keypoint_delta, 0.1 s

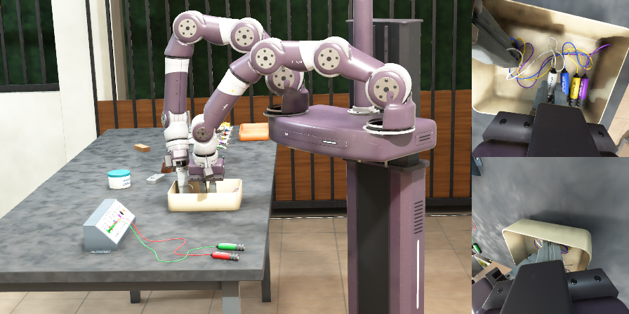R -175 611 2175, 11 91 -39, -11 40 91, 5. L -102 621 2122, 2 97 22, 100 0 -8, 15. Base. Camera 644, -1 23 97, 100 4 0

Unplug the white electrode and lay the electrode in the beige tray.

R500500500500502504501498496 L500500500493500501507500500 B500500500
